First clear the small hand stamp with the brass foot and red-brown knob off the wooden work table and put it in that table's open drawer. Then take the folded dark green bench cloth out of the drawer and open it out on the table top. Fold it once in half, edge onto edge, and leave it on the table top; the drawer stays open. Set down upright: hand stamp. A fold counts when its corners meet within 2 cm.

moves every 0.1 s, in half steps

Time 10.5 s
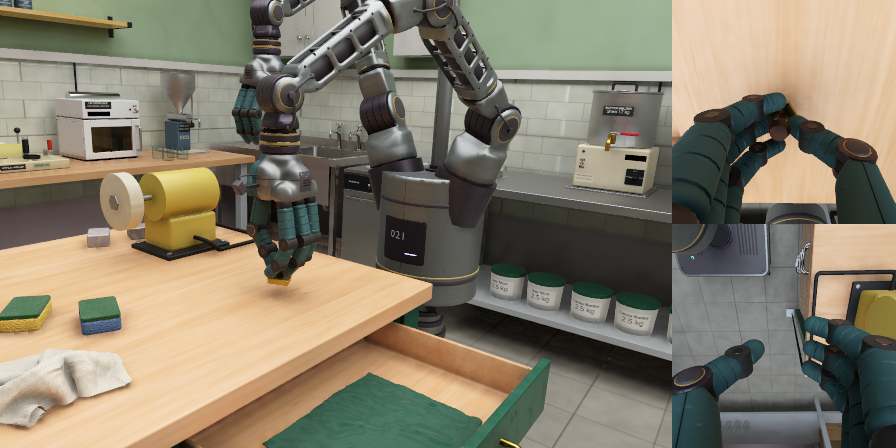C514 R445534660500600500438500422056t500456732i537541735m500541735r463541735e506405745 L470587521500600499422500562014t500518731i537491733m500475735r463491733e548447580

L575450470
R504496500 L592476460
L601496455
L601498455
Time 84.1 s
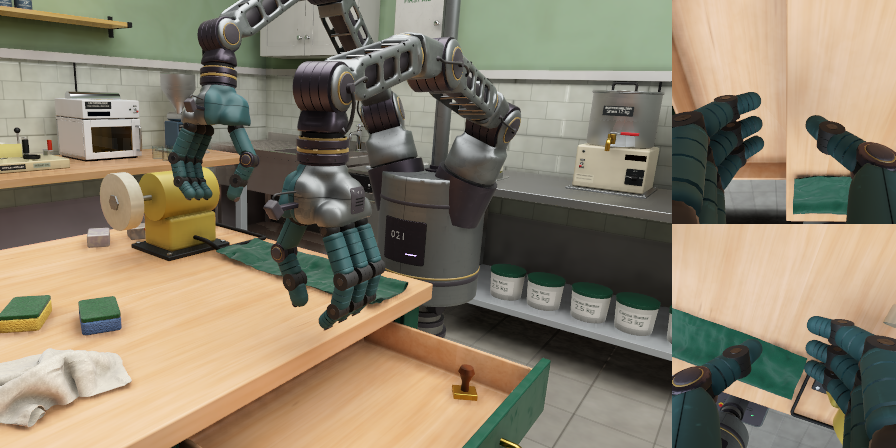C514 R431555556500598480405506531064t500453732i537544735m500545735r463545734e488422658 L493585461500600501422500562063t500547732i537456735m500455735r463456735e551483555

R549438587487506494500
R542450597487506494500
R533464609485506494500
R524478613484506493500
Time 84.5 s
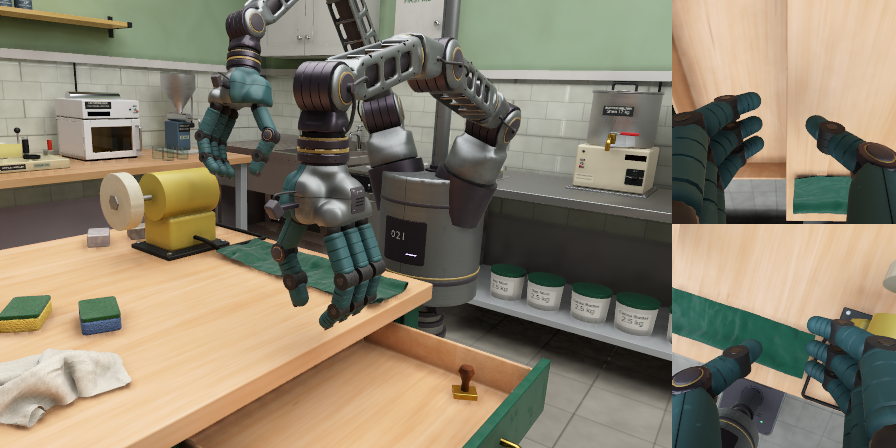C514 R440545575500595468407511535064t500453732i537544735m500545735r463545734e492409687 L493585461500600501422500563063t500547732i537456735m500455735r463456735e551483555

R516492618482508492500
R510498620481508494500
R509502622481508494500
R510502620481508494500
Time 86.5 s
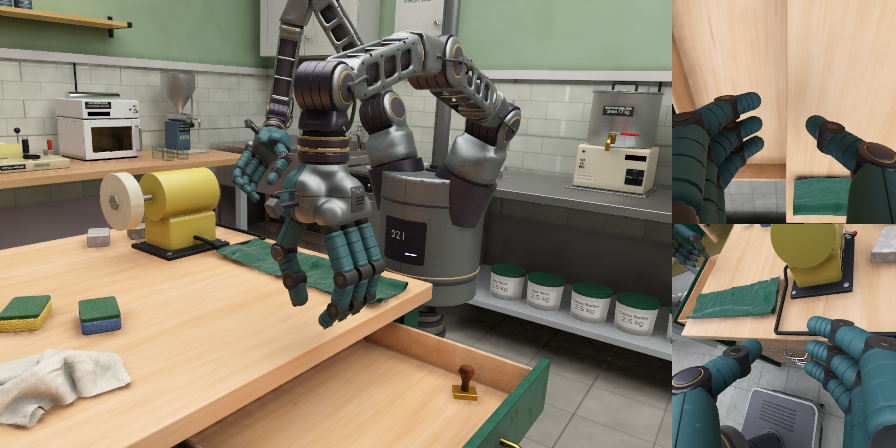C514 R440573661493557418419544538064t500453732i537544735m500545735r463545734e472416715 L492584461500600499422500562063t500547732i537456735m500455735r463456735e551482556

R491554546487504499500
R492558549487506499500
R491560551488506497500
R491562555486506496500
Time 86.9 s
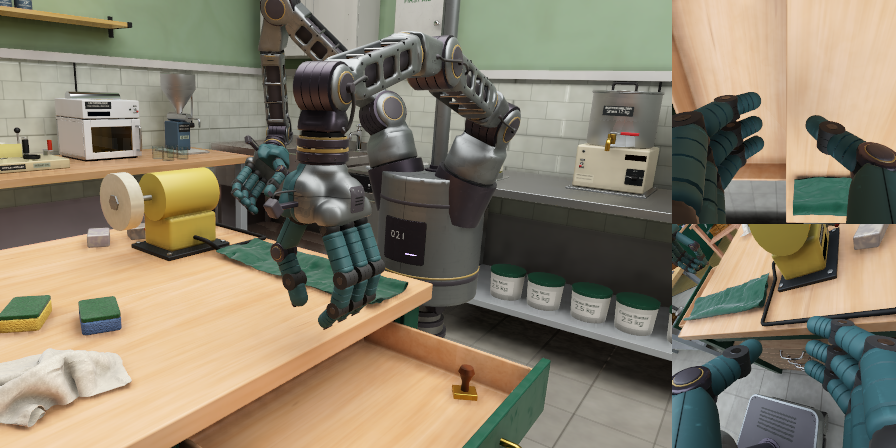C514 R437583670490551414420548537064t500453732i537544735m500545735r463545734e448437710 L492585461500600500422500562063t500547732i537456735m500455735r463456735e551482556

R489566561484506497500e399634521
R488570562483508499500e408642534
R488572562484508497500
R490566557486508498500
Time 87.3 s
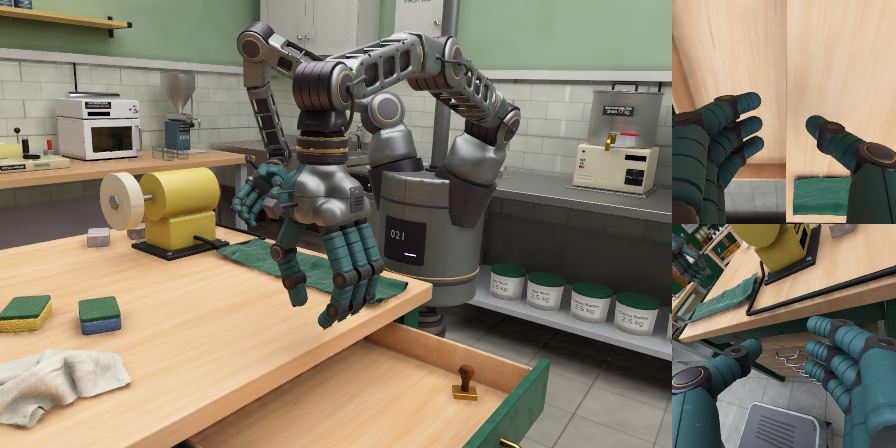C514 R434598682488540409423553534064t500453732i537544735m500545735r463545734e429466718 L492585461500600500422500562063t500547732i537456735m500455735r463456735e551483556

R493550545489506500500
R496532529496506500500
hold
hold
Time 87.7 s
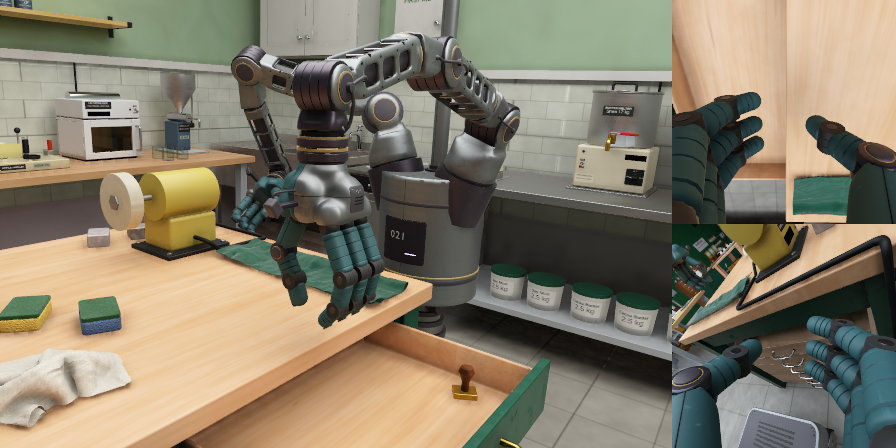C514 R432608691485533407424557532064t500453732i537544735m500545735r463545734e424480726 L492584461500600500422500562063t500547732i537456735m500455735r463456735e551483555

hold
hold
hold
R502498501
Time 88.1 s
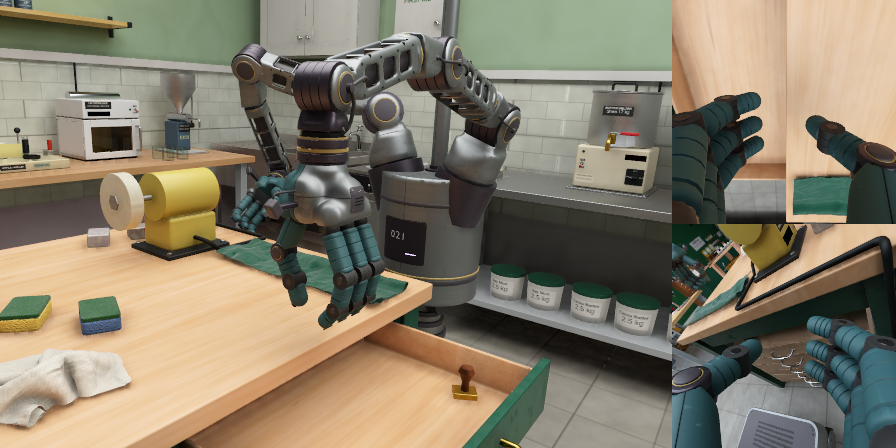C514 R432607690485534407424556533064t500453732i537544735m500545735r463545734e424479725 L492585461500600500422500563063t500547732i537456735m500455735r463456735e551483555

R503498499
hold
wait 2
R506488492503494503500t500505500i500495500m500495500r500496500
R510478483508488508500r500491500
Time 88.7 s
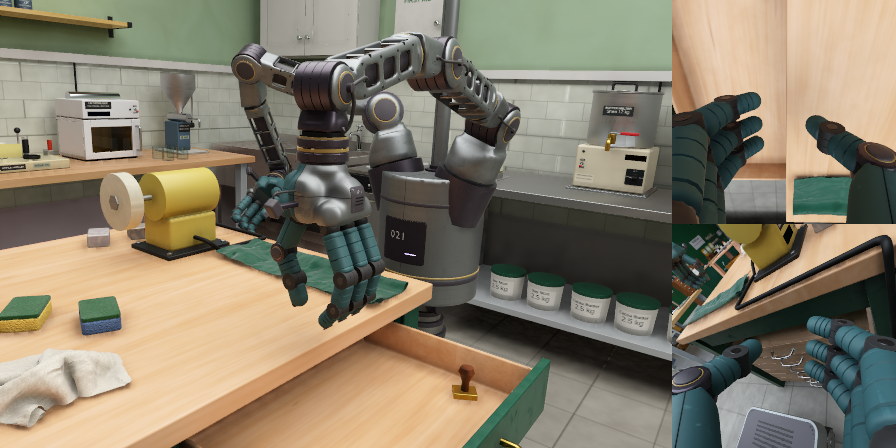C514 R432608690485534407424556533064t500453732i537544735m500545735r463545734e425478724 L492584461500600500422500562063t500547732i537456735m500455735r463456735e551483555

R516464470513482510500t500505500i500495500m500495500r500490500e521434448
R519456462517478512500t500505500i500495500m500495500r500496500
R519450456520474515500t500505500i500495500m500495500r500497500
R522448455520470515500t500501500i500499500m500499500r500500501
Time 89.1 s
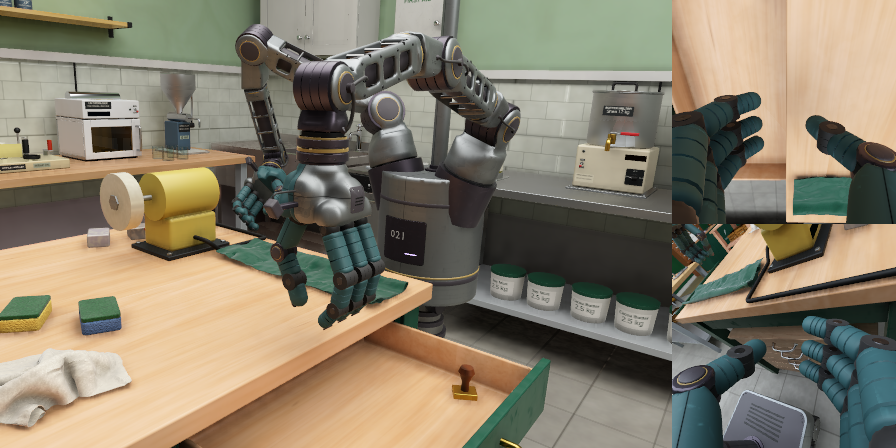C514 R436600682495544410415545526050t500460732i537537735m500538735r463537734e431461714 L492585461500600500422500562063t500547732i537456735m500455735r463456735e551483555

R523448453520470515500t500503499i500499500m500499500r500497500
R523448453520470515500t500502500i500499500m500498500r500499500
R522450455520470515500m500498500e583400451
R519450456520472515500t500505499i500497499m500497499r500498499
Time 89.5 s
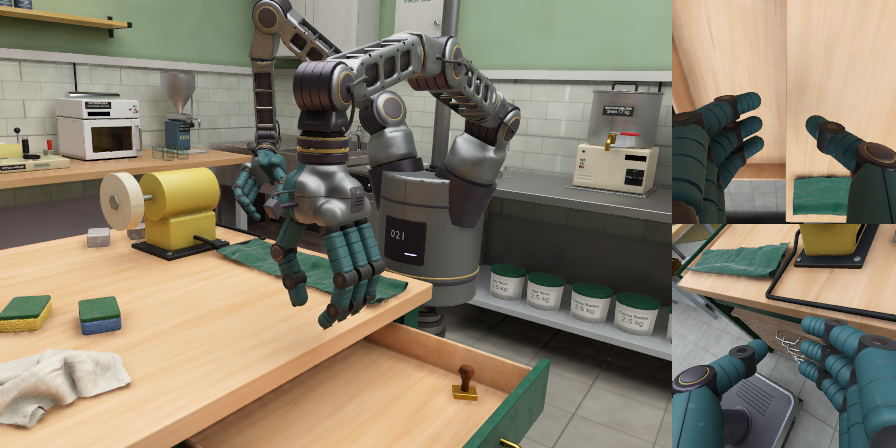C514 R440591674506555417407533515046t500462732i537536735m500536734r463535734e447438704 L492585461500600500422500562063t500547732i537456735m500455735r463456735e551483555

R520452454518474514500t500501500i500499500m500499500r500499500e594408496
R522452455516474514500r500500501e597410534
R522456455518472514500t500498501r500501501e598420556
R521458452520472515500e594432564
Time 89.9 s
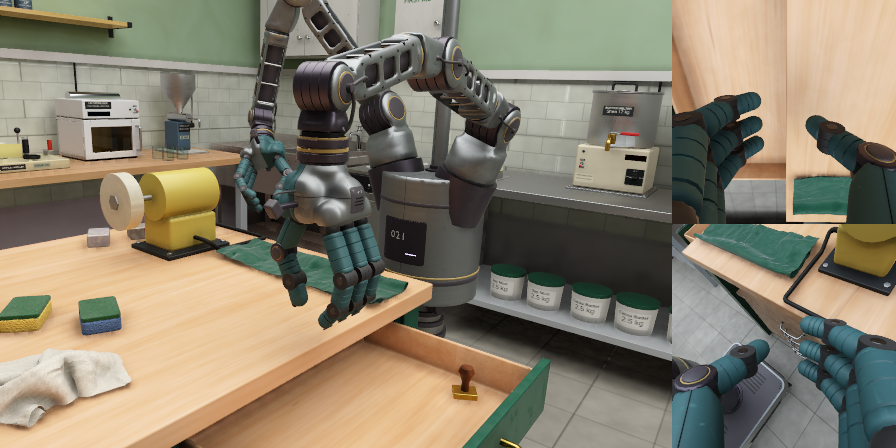C514 R445582664516568429402521498043t500464732i537535734m500535734r463535735e468419709 L492584461500600500422500562063t500547732i537456735m500455735r463456735e551483555

R521462448519470517500e580448553
R520466445519470517500e566462529
R520472445519472517500e551472507
R521478442519472517500
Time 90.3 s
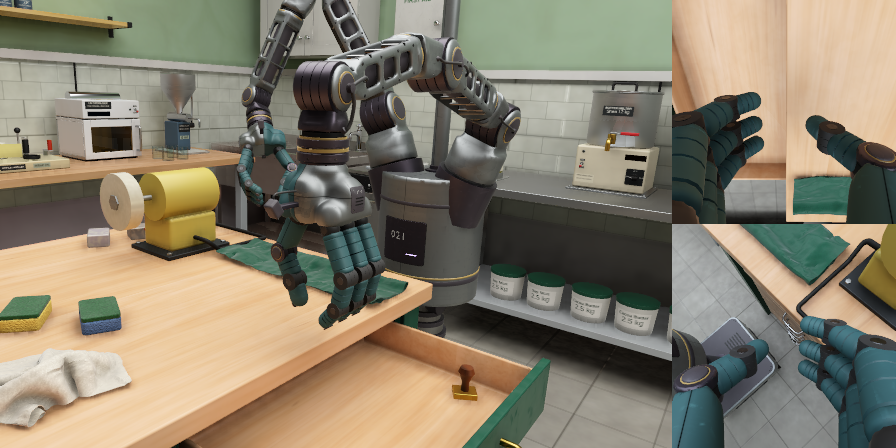C514 R449576653521580444403511480044t500463732i537535734m500535734r463535735e484409718 L492585461500600500422500562063t500547732i537456735m500455735r463456735e551483555

R521482442519472517500 L504496502
R520484441519472517500
R520486439519472517500
R522488440520472515500
